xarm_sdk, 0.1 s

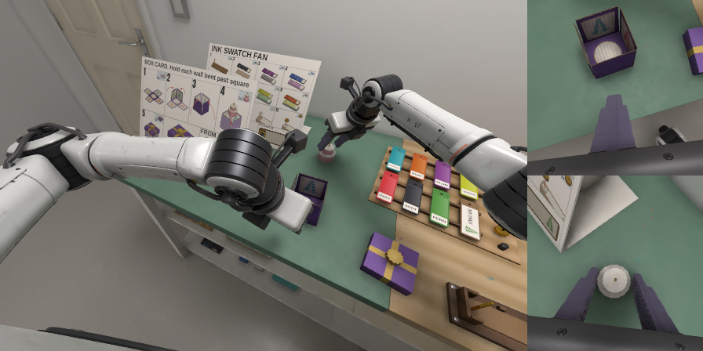R 721 -112 57, 40 19 -90, 44 -90 0, 52. L 390 7 101, 34 -22 -91, -44 -89 5, 0. Base. Camera 149 13 491, 67 11 -73, 17 -99 0
right.set_servo_cartesian([720.8, -112.3, 57.1, 179.9, -26.5, 26.0])
right.set_gripper_position(347)
left.set_servo_cartesian([389.7, 6.9, 100.6, 176.6, -23.8, -25.1])
left.set_gripper_position(0)
base.move(0.0, 0.0, 0.0)

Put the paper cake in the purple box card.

right.set_servo_cartesian([720.8, -112.3, 50.1, 179.9, -26.6, 26.0])
right.set_gripper_position(328)
left.set_servo_cartesian([389.6, 7.0, 100.7, 176.6, -23.8, -25.1])
